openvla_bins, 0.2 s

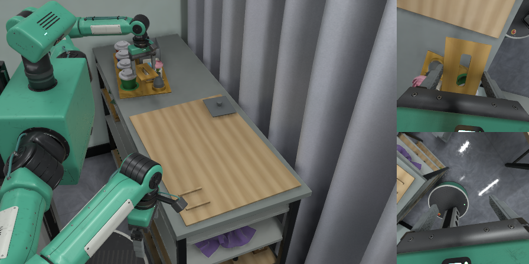R -127 250 998, -2 78 63, -19 61 -77, 110. L -242 -278 1783, 0 78 63, -87 31 -39, 81. Base. Camera 1080, 1 -78 -63

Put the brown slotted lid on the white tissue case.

128 128 128 128 128 128 255 112 102 152 128 137 136 179 128 128 128
